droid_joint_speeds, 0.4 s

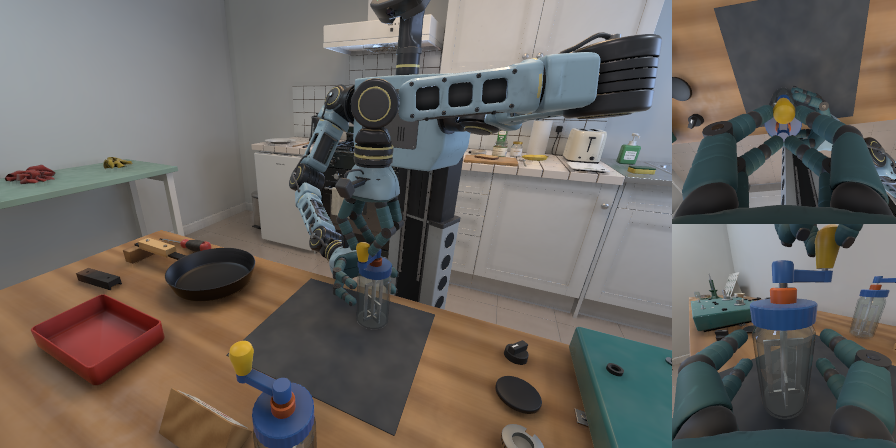R joints 30 7 -76 76 -2 14 123, 403 234 75, 26 97 0, 97 -26 0, 75, tips 19 -45 131, 19 45 131, -19 45 131, -19 -45 131. L joints 109 62 -110 115 -83 83 -24, 432 247 184, 0 0 -100, 25 -97 0, 19, tips 18 18 131, 19 -18 131, -19 -8 128, -19 8 128. Torso joints 768. Base. Camera 787 578 410, -60 -71 -37, -76 64 1

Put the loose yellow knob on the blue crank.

[0.00, 0.00, 0.00, 0.00, 0.00, 0.00, 0.00, 0.33, 0.000, 0.000, 0.000, 0.000, 0.000, 0.000, 0.000, 0.000, 0.000, 0.000, 0.000, 0.000, 0.00, 0.00, 0.00, 0.00, 0.00, 0.00, 0.00, 0.83, 0.000, 0.018, 0.004, 0.000, -0.026, 0.007, 0.000, 0.000, 0.000, 0.000, 0.000, 0.000, 0.000, 0.000, 0.000, 0.000]
